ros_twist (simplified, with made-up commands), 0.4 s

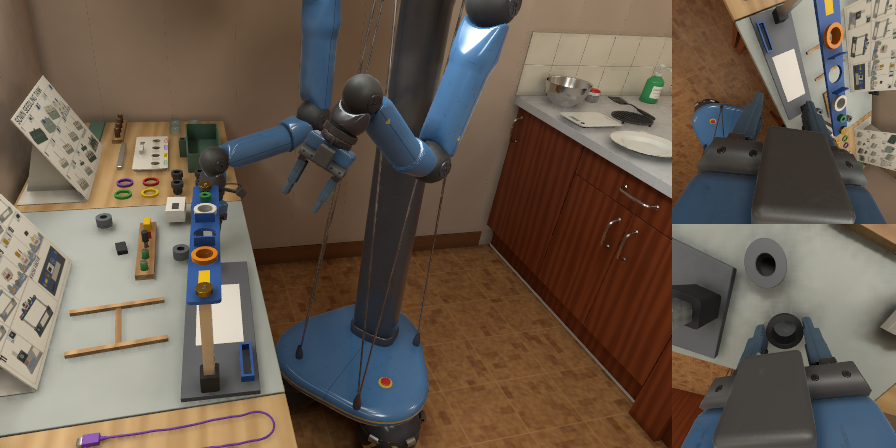R 401 -330 31, 17 -4 -98, -23 -97 0, 51. L 516 43 337, 38 -28 -88, 17 -92 37, 57. Base. Camera 1264 504 813, -76 -39 -52, -50 86 8

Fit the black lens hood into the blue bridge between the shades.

right_twist: {linear: {x: 0.001, y: 0.000, z: 0.019}, angular: {x: 0.00, y: 0.00, z: 0.00}}
right_gripper: {position: 0.041}
left_twist: {linear: {x: -0.005, y: 0.018, z: -0.004}, angular: {x: 0.01, y: -0.01, z: 0.01}}
left_gripper: {position: 0.057}
cmd_vel: {linear: {x: 0.000, y: 0.000}, angular: {z: 0.000}}
